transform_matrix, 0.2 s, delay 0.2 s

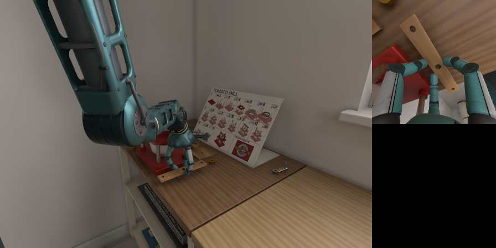R 399 258 38, 0 0 -100, -88 -48 0, 36, tips 0 -25 152, 26 15 153, -20 12 152. Base. Camera 60 -278 420, 53 79 -32, 83 -56 -1
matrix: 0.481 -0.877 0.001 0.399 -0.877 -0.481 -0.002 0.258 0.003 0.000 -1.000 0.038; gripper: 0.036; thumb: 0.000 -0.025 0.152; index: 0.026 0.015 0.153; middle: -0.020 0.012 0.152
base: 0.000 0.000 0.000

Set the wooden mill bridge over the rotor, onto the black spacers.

matrix: 0.465 -0.885 0.001 0.398 -0.885 -0.465 -0.002 0.255 0.002 0.000 -1.000 0.044; gripper: 0.021; thumb: 0.000 -0.023 0.151; index: 0.018 0.010 0.150; middle: -0.016 0.009 0.150
